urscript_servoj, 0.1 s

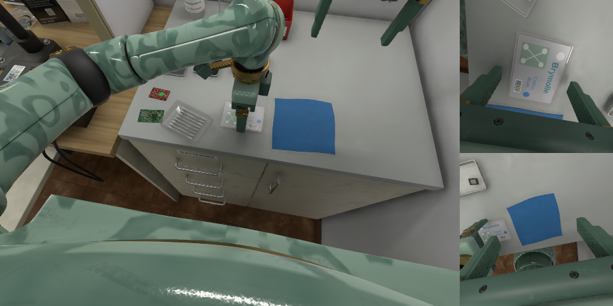R joints 126 29 -109 93 -100 100 -152, 529 -138 206, 0 0 -100, 0 -100 0, 110. L joints 72 15 -71 99 111 -131 33, 460 28 32, -1 1 -100, 100 0 -1, 94. Torso joints 251. Camera 161 10 461, 39 7 -92, 18 -98 0
servoj([2.1951, 0.5072, -1.8947, 1.6165, -1.7457, 1.7496, -2.6539]) # right
rq_move(0) # right
servoj([1.2604, 0.2598, -1.2392, 1.7194, 1.9356, -2.2836, 0.5825]) # left
rq_move(37) # left
set_torso([0.251])

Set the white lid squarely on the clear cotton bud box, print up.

servoj([1.2040, 0.2530, -1.2132, 1.7066, 1.8785, -2.2903, 0.5554]) # left
